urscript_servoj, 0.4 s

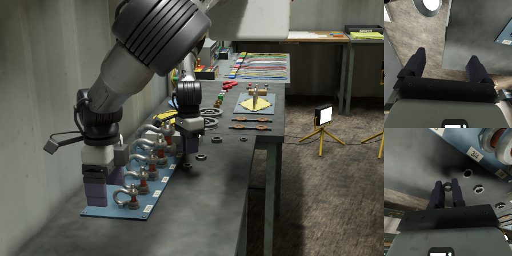R joints 44 38 -114 123 28 -75 64, 191 -139 89, 0 0 -100, 64 -77 0, 18. L joints 18 81 -64 128 51 -62 54, 260 386 189, 0 -1 -100, 0 -100 1, 87. Torso joints 761. Base. Camera -77 1221 597, 18 -94 -31, -98 -18 -2
servoj([0.7701, 0.6553, -1.9984, 2.1504, 0.4888, -1.3057, 1.1194]) # right
rq_move(205) # right
servoj([0.3144, 1.4167, -1.1219, 2.2390, 0.8929, -1.0773, 0.9488]) # left
rq_move(19) # left
set_torso([0.761])
set_base([0.000, 0.000, 0.0000])

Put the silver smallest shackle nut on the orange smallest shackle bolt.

servoj([0.8407, 0.3566, -1.8879, 2.0060, 0.6970, -1.4161, 1.0896]) # right
rq_move(255) # right
servoj([0.3144, 1.4165, -1.1220, 2.2386, 0.8939, -1.0766, 0.9482]) # left
